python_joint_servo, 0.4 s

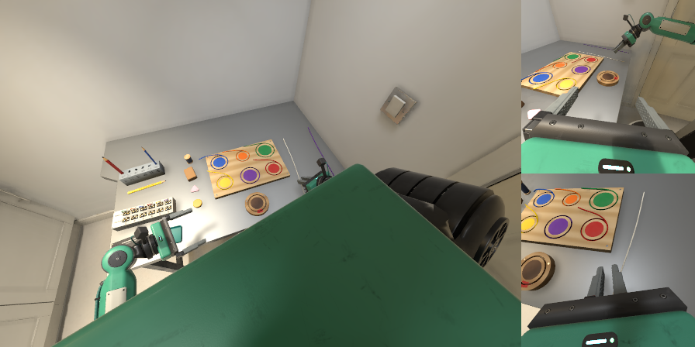R joints -35 8 27 127 41 -56 152, 359 -408 872, 70 9 -71, 12 -99 0, 15. L joints -10 18 -11 117 82 -75 102, 380 63 943, 5 -95 -32, -99 -1 -12, 110. Torso joints 767. Base. Camera 111 -37 1545, 47 -29 -84, -52 -85 0
right.servo_j([-0.606, 0.138, 0.475, 2.213, 0.716, -0.981, 2.654])
right.gripper.move(0.015)
left.servo_j([-0.179, 0.315, -0.198, 2.046, 1.432, -1.304, 1.780])
left.gripper.move(0.110)
torso.move(0.767)
base.move(0.000, 0.000, 0.000)

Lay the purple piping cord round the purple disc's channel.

right.servo_j([-0.741, 0.015, 0.676, 2.227, 0.798, -0.889, 2.637])
left.servo_j([-0.178, 0.316, -0.198, 2.049, 1.432, -1.305, 1.784])
torso.move(0.766)
